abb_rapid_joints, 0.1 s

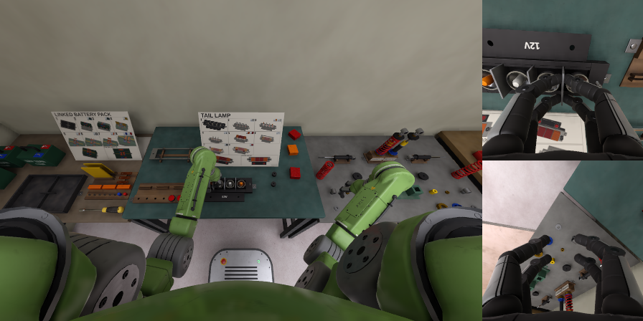R joints 45 -17 44 89 128 137 44, 356 -475 126, 11 -11 -99, 78 63 1, 37, tips 18 -27 147, 18 27 147, -18 27 147, -18 -27 147. L joints -10 -25 59 65 37 -116 -40, 462 139 60, 10 1 -100, -3 100 1, 0, tips 19 7 146, 18 -7 146, -18 -7 146, -18 6 146. Torso joints 830. Base. Head 0 57. Camera 103 -1 814, 54 0 -84, 0 -100 0
T_ROB_R: MoveAbsJ [45.2,-16.7,43.9,89.2,128.3,136.8,44.2], vmax, fine, tool0;
T_ROB_R: g_MoveTo 37.4;
T_ROB_R: Set_thumb [18.1,-26.9,146.8];
T_ROB_R: Set_index [18.4,26.6,146.9];
T_ROB_R: Set_middle [-18.4,27.3,147.0];
T_ROB_R: Set_ring [-18.4,-27.2,146.9];
T_ROB_L: MoveAbsJ [-9.6,-24.9,59.2,65.4,37.0,-115.5,-40.5], vmax, fine, tool0;
T_ROB_L: g_MoveTo 0.0;
T_ROB_L: Set_thumb [18.7,7.2,145.8];
T_ROB_L: Set_index [18.4,-6.6,146.2];
T_ROB_L: Set_middle [-18.4,-7.4,145.7];
T_ROB_L: Set_ring [-18.4,6.4,146.1];
Set_torso [830.1];
Set_base [0.0,0.0,0.0];
Set_head [-0.1,56.9];

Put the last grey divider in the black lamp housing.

T_ROB_R: MoveAbsJ [45.1,-16.7,43.9,89.1,128.3,136.8,44.3], vmax, fine, tool0;
T_ROB_R: g_MoveTo 36.9;
T_ROB_R: Set_index [18.4,26.5,146.9];
T_ROB_R: Set_middle [-18.4,27.5,147.0];
T_ROB_R: Set_ring [-18.4,-27.1,146.9];
T_ROB_L: MoveAbsJ [-9.4,-22.2,59.3,61.7,38.7,-118.0,-39.3], vmax, fine, tool0;
T_ROB_L: Set_thumb [18.7,-2.2,141.3];
T_ROB_L: Set_index [18.4,9.2,138.6];
T_ROB_L: Set_middle [-18.4,6.6,138.8];
T_ROB_L: Set_ring [-18.4,-10.2,138.6];
Set_base [0.1,0.0,0.0];
Set_head [0.0,56.8];
